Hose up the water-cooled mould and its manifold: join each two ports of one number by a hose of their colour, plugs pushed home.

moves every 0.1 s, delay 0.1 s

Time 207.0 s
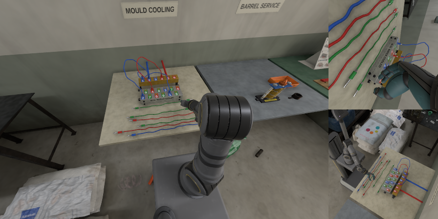C552 R545643371542561567411514543021t513522605i520556605m506556605e533551280 E491552

R544508487484517505500
R540510488485518507500
R537511489486518508500
R534511489487518510500
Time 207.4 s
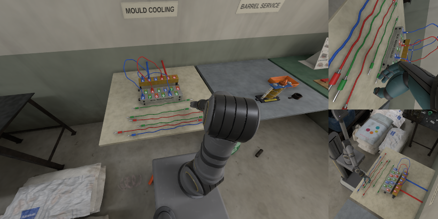C552 R561646365549575545420518557021t513522605i520556605m506556605e536551279 E491552

R532512489489517512500
R531512490491517514500
R529512490493517515500
R527511491494517516500e499511526
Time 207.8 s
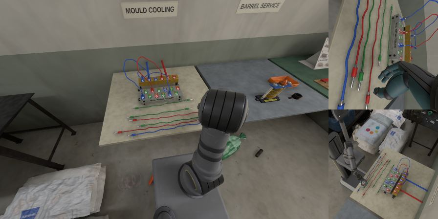C552 R572650361545586525430516570021t513522605i520556605m506556605e535552285 E491552

R525511491496516517500
R524511492497515518500
R523511492498515518500
R523511493498515518500
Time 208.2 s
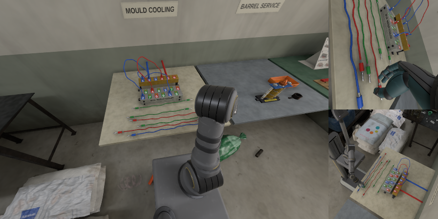C552 R580654357529595513443506582021t513522605i520556605m506556605e536556294 E491552

R522511493498515517500
R520510493498514515500
R516508494499511513500
R510505497500507508500
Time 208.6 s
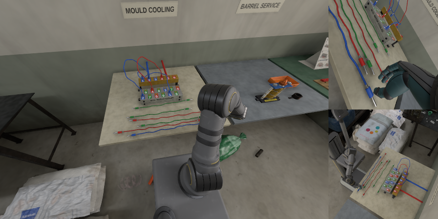C552 R587658354512599508457498591021t513522605i520556605m506556605e541561302 E491552

R505503499500504504500
hold
hold
hold
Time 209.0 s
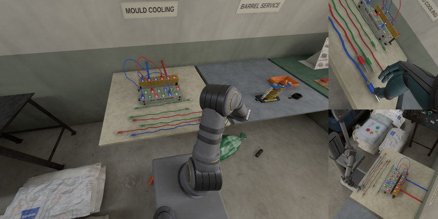C552 R589659353507600507462496592021t513522605i520556605m506556605e543563304 E491552

hold
hold
R499499500
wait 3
R500514503500497500500
R501526504500495501500
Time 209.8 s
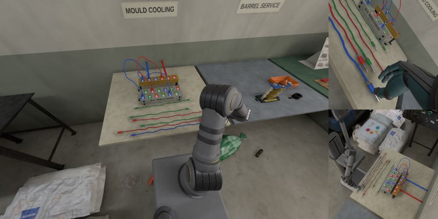C552 R589659353507600507462496592021t513522605i520556605m506556605e543563304 E491552

R501533505500495501500
R500529503
R499520502
hold
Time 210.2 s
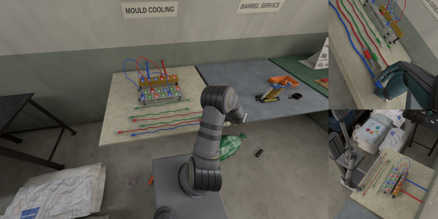C552 R589669354505600508458495590021t513522605i520556605m506556605e546569310 E491552

hold
hold
hold
R500504501t501504500i500495500m500495500
R500501501
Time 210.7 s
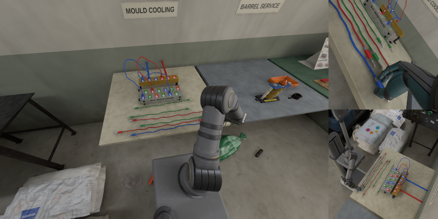C552 R590669354506600507458496591021t512523604i520556605m506556605e547570311 E491552

R500500501i500495500m500495500
Rt500504500i500495500m500495500
R499501501t500505500i500495500m500495500
R499502501t501500500i499500500m500495500
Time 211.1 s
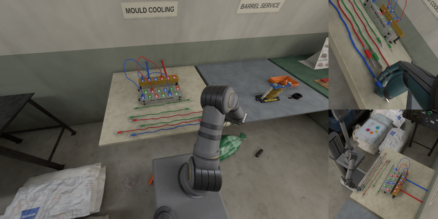C552 R590669354506600507458496590014t513524605i520551606m506551605e547569310 E491552

R499504501m500495500
R499507501t500504499i499497499m500499499
R499508501t501508498i500494498m499498498
R499509501t501512497i500493498m499496497
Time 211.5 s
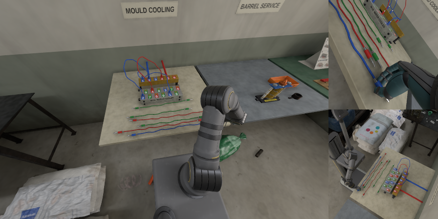C552 R590669354506600508458496590012t512524604i520551605m506547606e547569311 E491552

Rt502513497i499493498
R499509502m500495498
hold
Rt502513497
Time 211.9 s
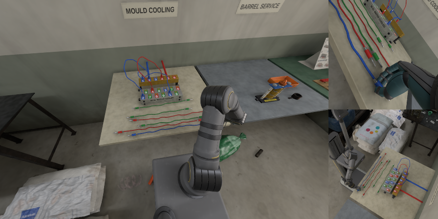C552 R590669354506600507458496591010t512525604i520548605m505547605e547570311 E491552

hold
Rt502512497i499495498m499496498
R499511502t501510498i499496499m500497499
R499512502t501509498
Rt501508499i500497499m500498499
hold
Rt501507499
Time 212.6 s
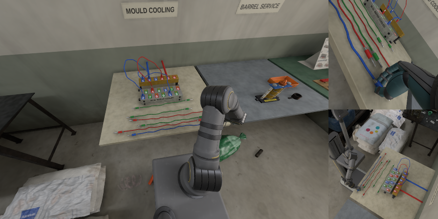C552 R590669355506600507458496591010t512525604i520548605m506547605e547570311 E491552

Rm500498499
Ri499498499
hold
Rt501506499
Rt502508498i499496499
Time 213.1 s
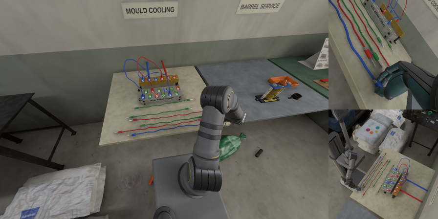C552 R590669355506600507458497591010t512525604i520548605m506547605e547570311 E491552

R500510502t502516496i499493498m499494497
R500507502t503524492i498489496m499490495
Rt504526490i498488495m499489494
R499505502m499490495
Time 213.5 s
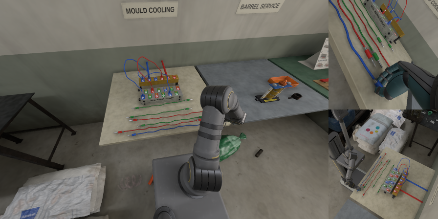C552 R590669354506600507458497591009t512525604i520547605m505546604e547570311 E491552

R497499501
R495490501
R492475500
R491463498
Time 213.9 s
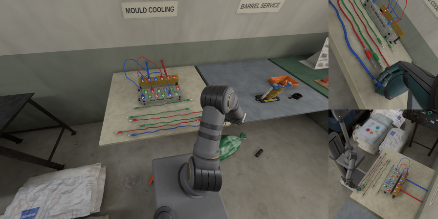C552 R589668354506600507457496590008t512526604i521547605m505546605e546569309 E491552

R492469499
hold
hold
hold
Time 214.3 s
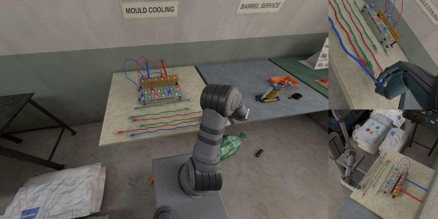C552 R587658353506600508458495590008t512526604i521547605m505546605e543562303 E491552

hold
R492495503503501505500
R485490505506503511500
R478486507509505517500
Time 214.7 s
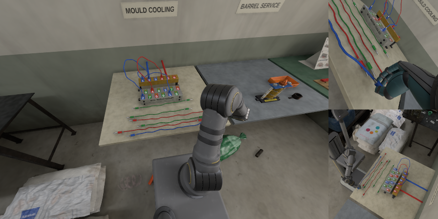C552 R585657354503600509458493591008t512526604i521547605m505546605e543562303 E491552

R476485508509506519500
R475485509510506520500
R474485509510506520500
R473484510510506521500
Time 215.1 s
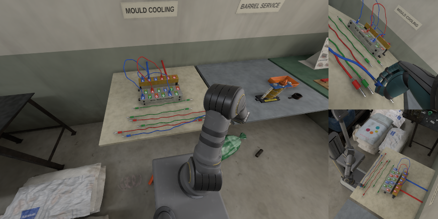C552 R576652357482596521468474591008t511526604i521547605m505546605e545560300 E491552

R471484510509506521500e499498498
R468483511508505522500
R466483511507505522500
R463482512506504522500
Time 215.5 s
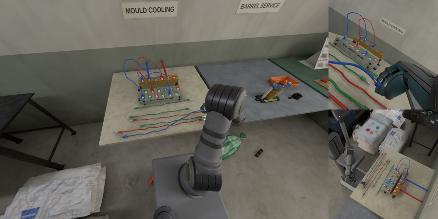C552 R566646360461586533483458589008t511526604i521547605m505546605e545560299 E491552

R461481513505504522500
R457481515504503523500
R454482516503504523500
R450483517502504523500
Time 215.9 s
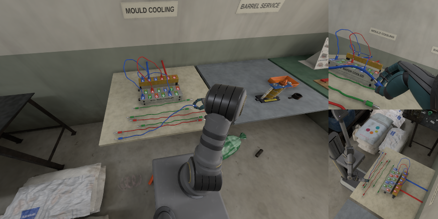C552 R552639365442571540500451587008t511526604i521547605m505546605e543558297 E491552

R446484517501505523500
R444486517500506522500
R442488517500508522500
R443491517499510521500
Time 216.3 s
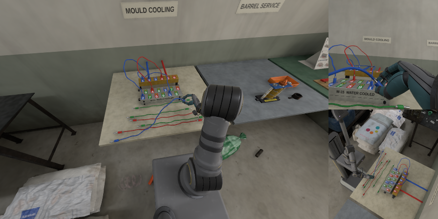C552 R533633371428552545518452586008t511526604i521547605m505546605e540557295 E491552

R444493516498512520500
R448495516498514519500
R452496515498515518500
R457498515498515517500
